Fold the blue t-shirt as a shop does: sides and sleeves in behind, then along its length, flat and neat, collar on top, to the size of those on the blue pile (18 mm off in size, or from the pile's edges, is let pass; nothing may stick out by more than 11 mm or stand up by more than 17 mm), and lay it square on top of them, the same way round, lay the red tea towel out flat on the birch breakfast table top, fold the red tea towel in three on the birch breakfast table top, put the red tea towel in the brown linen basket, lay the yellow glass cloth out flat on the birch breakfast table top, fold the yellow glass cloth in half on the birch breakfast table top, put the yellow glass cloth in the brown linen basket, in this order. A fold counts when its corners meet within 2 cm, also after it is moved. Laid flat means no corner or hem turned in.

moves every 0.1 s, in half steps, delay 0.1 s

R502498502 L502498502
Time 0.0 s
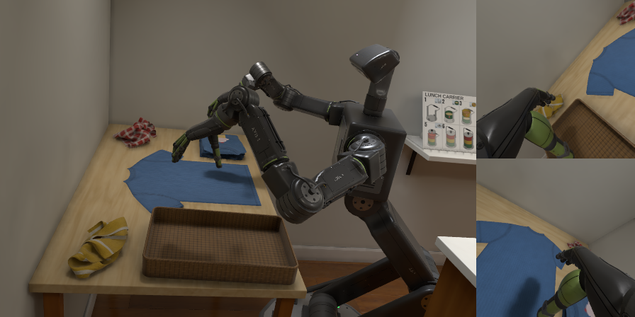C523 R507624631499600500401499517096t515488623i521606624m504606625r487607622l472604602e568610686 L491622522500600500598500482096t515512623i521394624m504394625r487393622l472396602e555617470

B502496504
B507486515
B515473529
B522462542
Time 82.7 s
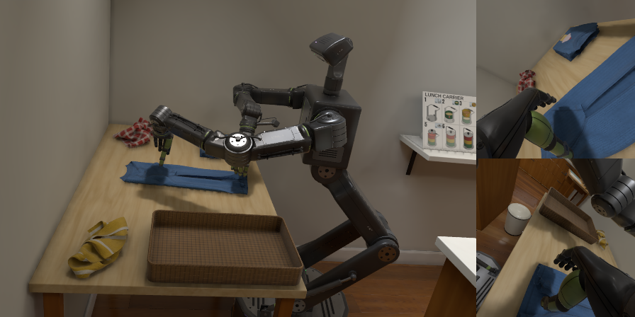C523 R531665618500600503487503401070t515505625i521589625m504590625r488590621l473590609e524619716 L454665622493600504498504400096t515510624i521401626m504396625r488396622l472400605e520626563

B493499506
B479498517
L508494499 B466496528
B462496530
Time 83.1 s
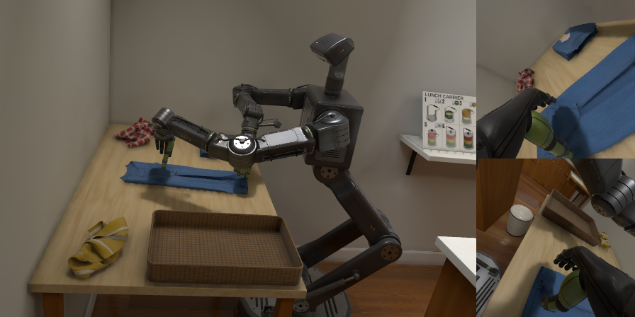C523 R535665616500600503491503400070t515505625i521589625m504590625r488590621l473590609e526619714 L458666617493600504501504400096t515510624i521401626m504396625r488396622l472400605e525626561

B470497524
R496500503 B485498511
hold
hold
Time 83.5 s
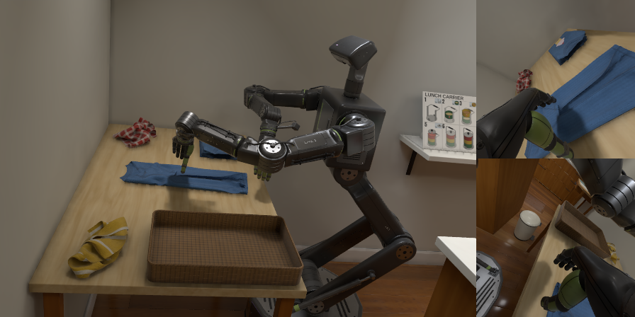C523 R551664612498600503496503400070t515505625i521589625m504590625r488590621l473590609e534619710 L473664609491600504507505400096t515510624i521401626m504396625r488396622l472400605e543626557

hold
hold
hold
hold
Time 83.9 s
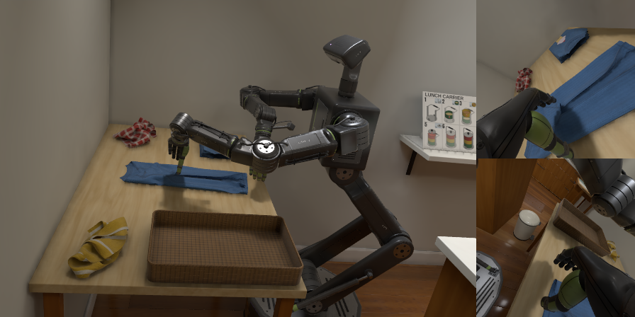C523 R548665613500600503496503400070t515505625i521589625m504590625r488590621l473590609e533619710 L471665610492600504507504400096t515510624i521401626m504396625r488396622l472400605e542626557

hold
hold
L500498502
R502498502t500505500i500494500m500494500r500493500l500495500 L504496499t500492500i500500499m500507500r500506500l500506503
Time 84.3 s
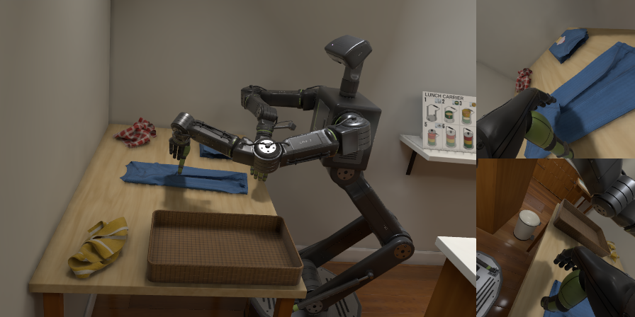C523 R548665613499600503496503400070t515505625i521589625m504590625r488590621l473590609e533619710 L471665610492600504507504400096t515510624i521401626m504396625r488396622l472400605e542626557

R500498512500504500500t500511500i500488500m500488500r500487500l500488500 L516494498500494500500t500486500i500507499m500513500r500512500l500512504
R493498523500510500500t500511500i500488500m500488500 L527492492498488498500t500487500m500513500r500512500
R487498534500518500500t500511500i500488500m500488500r500488500 L539488488497484496500t500488500m500512500r500511500l500510502
R484498543500520500500t500510500i500489500m500489500r500490500l499492499 L549488487497480494500t500487500i500507499m500512500r500512500l500514500
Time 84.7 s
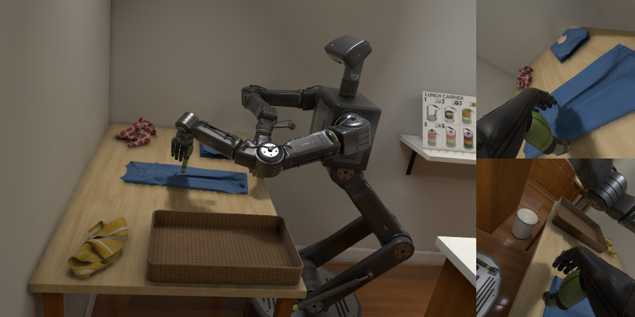C523 R547665615500600503493503400052t515513625i521579626m504580625r488579621l473579610e534619713 L474664609493600503511504401076t515498624i521408626m504407625r488406622l473411609e544627553

R482500545500522500500t500509500i500495500m500495500r500495500l500495500 L555490488499476494500t500487500i500511500m500512500r500512500l500513500
R482500545500522500500t500503500i500495500m500495500r500496500l500494500 L555490488499476494500t500489500i500512500m500512500r500512500l500511500
R484500543498522502500t500504500 L553490490499476494500t500490500i500512500m500512500r500512500l500505500
R484502541498522502500t500505498i500495499m500497499 L553492492499476494500t500491500i500512500m500510500r500511500l500504500
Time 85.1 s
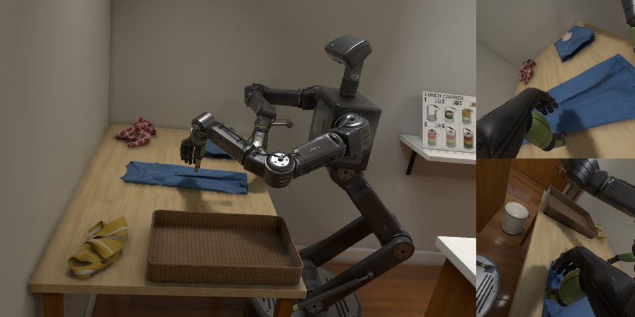C523 R543665625500600502475502403032t515523625i521570626m504570625r488570621l473572609e537619722 L486662606497600501529502404047t515483624i521419625m504423625r488422622l472426609e551629541

R485502539500522500500t500502500i500499500m500499500 L554496494499476496500t500497500i500511500m500505500r500505500l500502500
R485502535500522500500 L554496494500476498500t500498500i500505500m500503500r500504500
R487502532498522500500 L554496496500476498500m500501500e531496463
R486502530498522500500 L553496500500476498500t501489498i500505499m500504499e528494468
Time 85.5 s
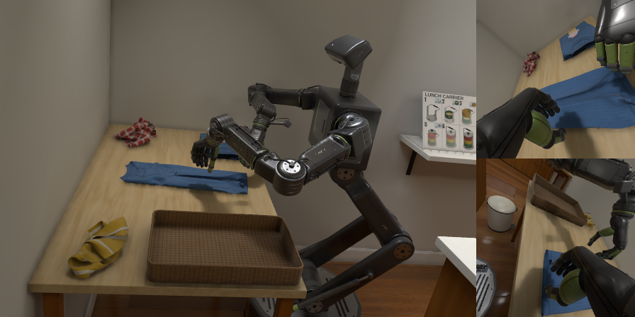C523 R539666633500600501459501409028t515525624i521568625m504568625r488569621l473571609e542620730 L497662604499600500546500411032t515477624i521430625m504431625r488430622l472429609e558630532

R488502528500522500500 L551498505500476498500t500497500i500503500m500501500e525498474
R488504526500524500500 L550500507502476498500t501489497i500508498m500503499e525504478
R491504524498524502500 L549502505502476500500t500504501i500498501m500499501e523502480
R491506522498522502500 L550506507500476502500
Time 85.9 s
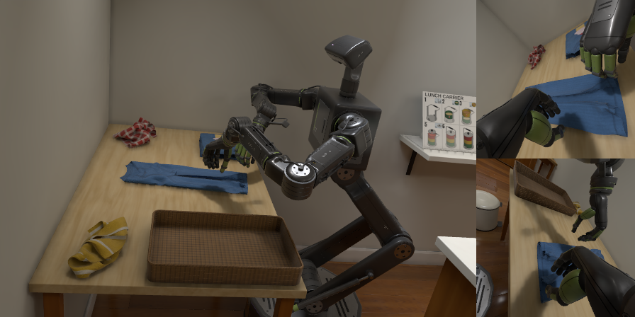C523 R536667639500600500444500417029t515525625i521568626m504568625r488569621l473571609e545621735 L508662605500600500561500421020t516469623i521436624m504433625r488431622l472429609e564630525

R491508520498522502500 L550512509500476502500
R493508519498522502500 L548516509502476500500m500499500
R495510519498522502500 L546518509502478502500
R492512517499522504500 L546520511503478504500
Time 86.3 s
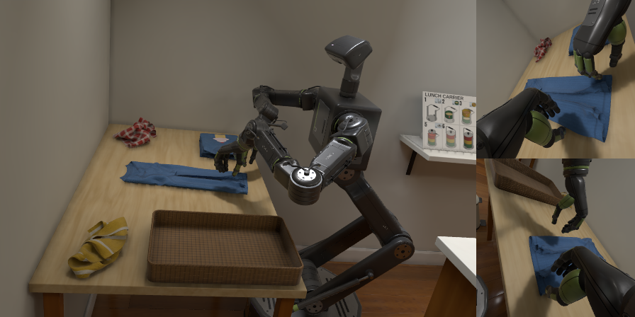C523 R534669643498600498431498428029t515525625i521568626m504568625r488569621l473571609e548623738 L518665606499600501574502433028t515475624i521432626m504432625r488431622l472429609e569632522

R494512513497522505500 L546524513503476504500
R496512511497520505500 L544526514503476504500
R497512510499518504500 L539522515501480504500
R497510508499516504500 L532520513501482504500
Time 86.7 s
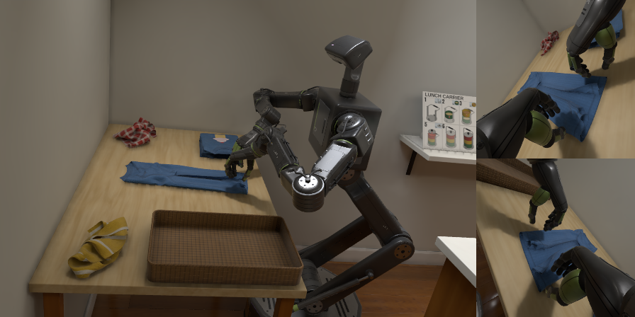C523 R532671646495600497421494439029t515525625i521568626m504568625r488569621l473571609e550627739 L527670609495600503584505446028t515475624i521432626m504432625r488431622l472429609e572637522

R499508504498512502500 L524514511503488504500
R500504502500508502500 L517508508502492502500
hold
R504500499500502500500 L504500501
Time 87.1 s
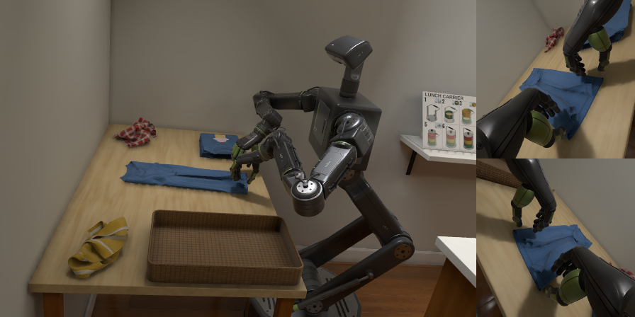C523 R532673647493600497416492446029t515525625i521568626m504568625r488569621l473571609e550629739 L531673611493600504588508454028t515475624i521432626m504432625r488431622l472429609e573642524

hold
R502498500
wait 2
L502500500
R502498500
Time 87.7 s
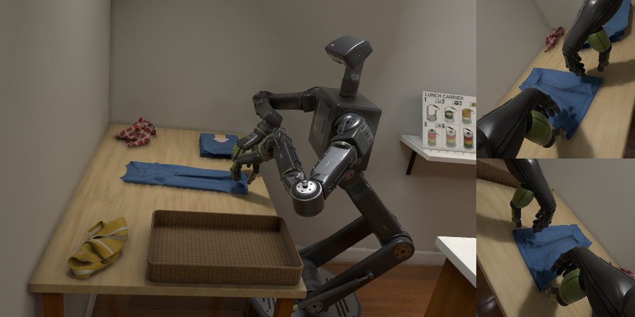C523 R532673646493600497416492447029t515525625i521568626m504568625r488569621l473571609e550630738 L531673611493600503588508454028t515475624i521432626m504432625r488431622l472429609e573642524

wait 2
L502498500
hold
R503502493500496502500 L505504503498502502500
R506510483501490504500 L509514509499508504500
R507518481501490504500 L510522511499510504500
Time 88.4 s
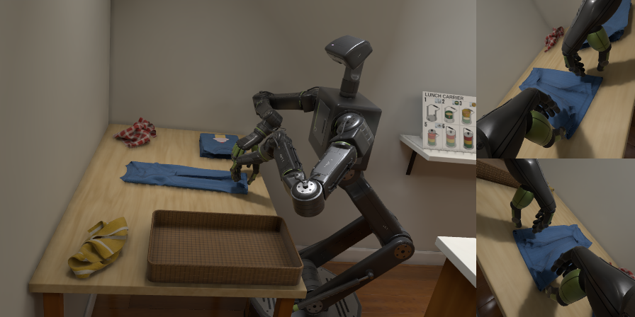C523 R532673646493600497416492446029t515525625i521568626m504568625r488569621l473571609e550630738 L532674611493600503588508453028t515475624i521432626m504432625r488431622l472429609e573642524

R504524489 L507526507
R502524498 L504524501
R502522502 L502520500
R502518502 L502518500
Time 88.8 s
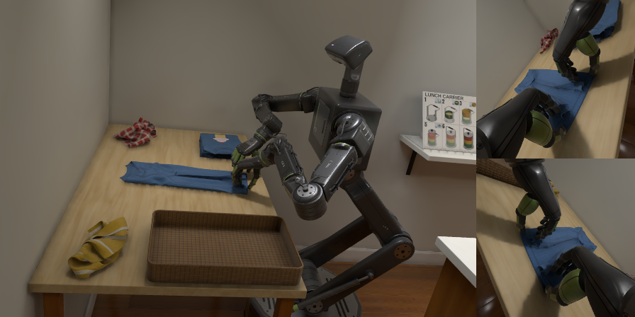C523 R532678643491600497419491442029t515525625i521568626m504568625r488569621l473571609e550633736 L533679613491600503586509449028t515475624i521432626m504432625r488431622l472429609e575645524

R502514502 L500516500
R502512502 L502512502
R502508500 L502508500
R502504500 L502504500i501500499
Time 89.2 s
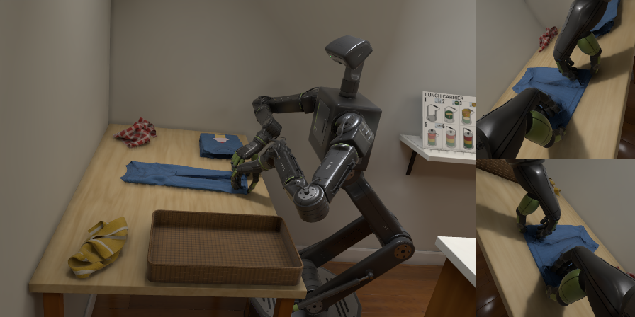C523 R532682643491600496419491442029t515525625i521568626m504568625r488569621l473571609e551635737 L533683613491600503586509450028t515475624i521432626m504432625r488431622l472429609e576646524

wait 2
Ri500501500
Lt499501500
R500504500t500505500i500495500m500495500r500496500l500495500 L500504500t500496500i500503500m500505500r500505500l500505500
L498504502
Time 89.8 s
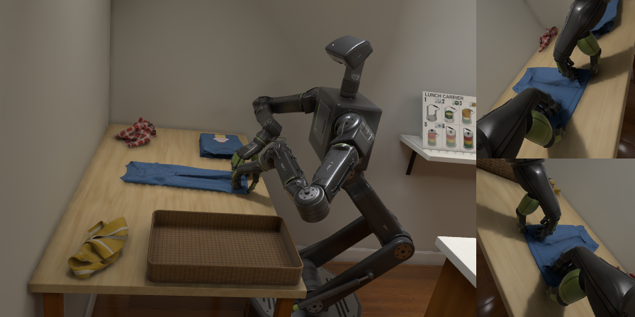C523 R532682643491600496419491442028t515525624i521568625m504568625r488569621l473571609e551635736 L533683613491600503586509450028t515474624i521431625m504432625r488431622l472429609e577646524

R498506498i500495500m500495500r500496500l500495500 Lm500505500r500505500l500505500
Rt500505500i500494500m500494500r500496500l500495500 L498504502t500496500i500504500m500505500r500505500l500505500
R496506499t501505500i500494500m500494500r500496500l500495500 L498506500t500496500m500505500r500505500l500505500
Rt501506500i500494500m500494500r500496500l500495500 L496506501t500496500i500503500m500505500r500505500l500505500
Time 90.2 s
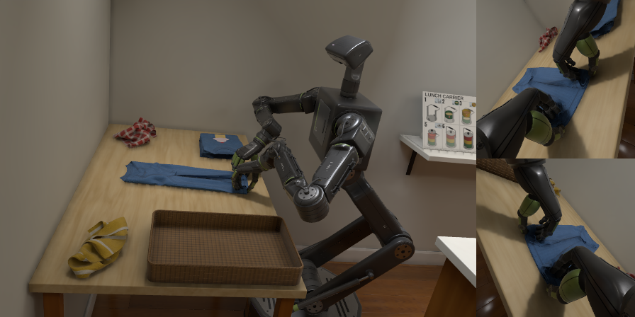C523 R532682643491600496419491442020t514528625i521563626m504563626r488564621l472565609e550635736 L533683613491600503586509450021t515472624i521434625m504437625r488437622l472435609e576647525

R498506498t500506500i500493500m500494500r500496500l500495500 Lt500495500i500504500m500506500r500506500l500505500
R498506500t500506500i500493500m500494500r500496500l500495500 L498506502t500495500m500506500r500505500l500505500
R498508500t500506499i500493499m500494499r500496500l500495500 L498506502t500495500i500504501m500506500r500506500l500505500
R498508500t500507499i500492498m500494499r500495500l500495500 L498506500t500494500i500504501m500506500r500506500l501505500
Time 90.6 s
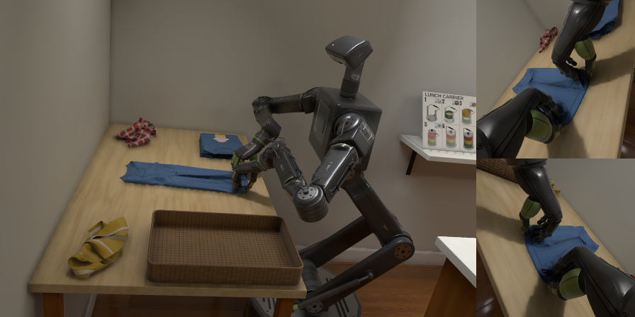C523 R531682642491599496419490442006t515535625i521555626m504556626r488559621l472558609e550635736 L532683613490599503586510450011t515467625i521439625m504443626r488444622l472442609e576647525

Rt500507499i500493498m500494499r500496500l500495500 Lt500494499i500504500m500506499r500506500l501505500
Ri500498500r500495500l500495500 Lt500493499i500506499m500507499r500506499l500505500
Rt500508498i499496499m500498499r500492500l500494500 L502508500t499493499i500507499m500507499l500505500
Rt501521492i499489496m501494497 Li500506500m500502499
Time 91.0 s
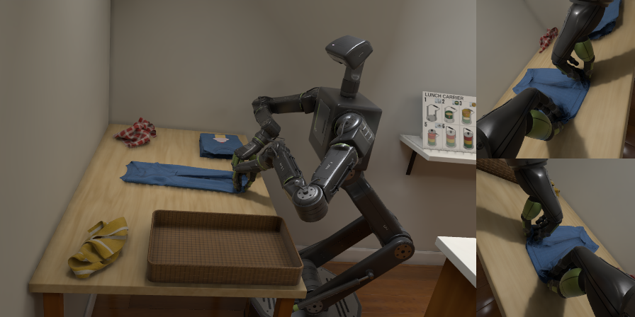C523 R531682642490599496419490442002t515536625i521552626m504553626r488553622l472552609e550635736 L531683614490599503586510450004t516464625i521443626m504448626r488451622l472448609e575647525

Rt503532486i498482492m501490495 Lt499498499i500506500
Rt504534483i498481491m501489495 Lt500491497i499504498m501504498
Rt503534484 Lt501479492i499510495m501508497
Lt503468486i498515492m501511495
